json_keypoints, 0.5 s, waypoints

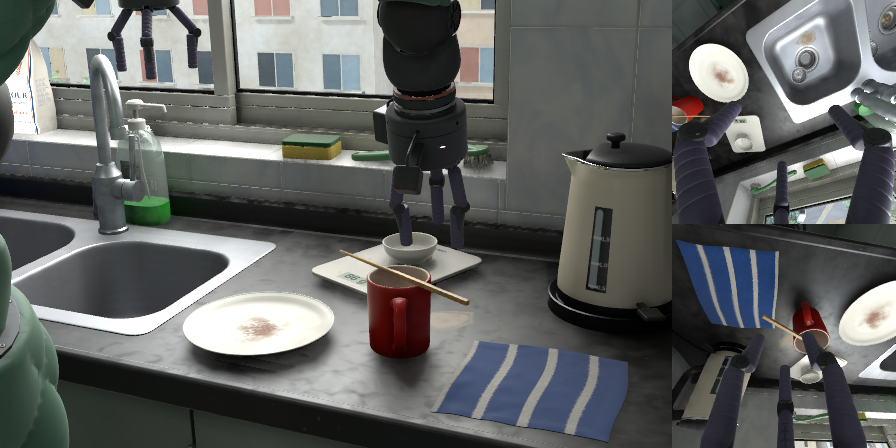R 501 -389 187, 23 2 -97, -62 77 -13, 51. L 637 67 324, 0 0 -100, 0 100 0, 102. Camera -396 -698 505, 86 41 -31, 42 -91 -4
{"right": {"points": [473.2, -391.2, 304.0, 522.8, -416.2, 191.9, 478.6, -361.6, 182.6]}, "left": {"points": [636.9, 66.4, 443.9, 636.7, 127.7, 324.0, 636.7, 5.7, 323.8]}}

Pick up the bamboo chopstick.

{"right": {"points": [481.7, -405.1, 238.4, 552.8, -408.7, 135.5, 492.4, -376.6, 117.0]}, "left": {"points": [637.1, 66.2, 443.6, 637.0, 127.3, 323.7, 636.9, 5.3, 323.6]}}
